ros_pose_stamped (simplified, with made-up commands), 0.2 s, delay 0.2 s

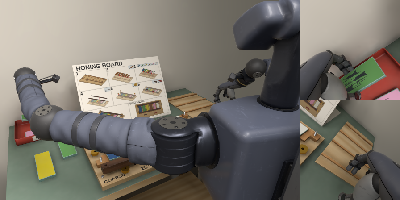R 484 -149 78, 0 0 -100, 95 32 0, 50, tips 14 14 124, 23 79 125, 6 79 125, -10 40 66, -21 39 60. L 613 663 51, 0 -1 -100, -95 -31 1, 45, tips 15 -17 124, 23 -76 126, 6 -76 125, -10 -43 56, -22 -42 51. Base. Camera -305 355 496, 89 -19 -41, -20 -98 1
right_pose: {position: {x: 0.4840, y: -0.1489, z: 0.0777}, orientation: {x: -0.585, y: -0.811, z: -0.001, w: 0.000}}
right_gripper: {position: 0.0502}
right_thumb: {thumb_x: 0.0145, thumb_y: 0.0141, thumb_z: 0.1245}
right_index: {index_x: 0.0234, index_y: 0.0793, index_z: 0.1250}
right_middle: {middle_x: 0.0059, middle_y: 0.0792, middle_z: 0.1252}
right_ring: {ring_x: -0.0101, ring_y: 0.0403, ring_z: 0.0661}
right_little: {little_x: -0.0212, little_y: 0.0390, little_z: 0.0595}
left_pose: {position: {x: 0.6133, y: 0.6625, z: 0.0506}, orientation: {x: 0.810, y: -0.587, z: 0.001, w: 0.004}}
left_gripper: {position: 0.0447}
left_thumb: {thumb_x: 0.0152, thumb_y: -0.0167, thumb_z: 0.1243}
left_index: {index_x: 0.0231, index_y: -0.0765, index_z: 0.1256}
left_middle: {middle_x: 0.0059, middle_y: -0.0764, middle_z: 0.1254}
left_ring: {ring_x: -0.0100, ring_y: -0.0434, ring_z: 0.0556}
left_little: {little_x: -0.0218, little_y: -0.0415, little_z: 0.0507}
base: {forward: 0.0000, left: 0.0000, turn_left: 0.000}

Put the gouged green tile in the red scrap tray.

right_pose: {position: {x: 0.4830, y: -0.1487, z: 0.0783}, orientation: {x: -0.584, y: -0.811, z: -0.001, w: 0.000}}
right_gripper: {position: 0.0500}
right_thumb: {thumb_x: 0.0147, thumb_y: 0.0143, thumb_z: 0.1245}
right_index: {index_x: 0.0234, index_y: 0.0798, index_z: 0.1258}
right_middle: {middle_x: 0.0059, middle_y: 0.0798, middle_z: 0.1255}
right_little: {little_x: -0.0209, little_y: 0.0389, little_z: 0.0596}
left_pose: {position: {x: 0.6171, y: 0.6621, z: 0.0381}, orientation: {x: 0.811, y: -0.585, z: 0.001, w: -0.003}}
left_gripper: {position: 0.0298}
left_thumb: {thumb_x: 0.0162, thumb_y: -0.0363, thumb_z: 0.1203}
left_index: {index_x: 0.0224, index_y: -0.0666, index_z: 0.1242}
left_middle: {middle_x: 0.0064, middle_y: -0.0656, middle_z: 0.1228}
left_ring: {ring_x: -0.0101, ring_y: -0.0437, ring_z: 0.0554}
left_little: {little_x: -0.0214, little_y: -0.0415, little_z: 0.0507}
base: {forward: 0.0001, left: 0.0000, turn_left: 0.000}
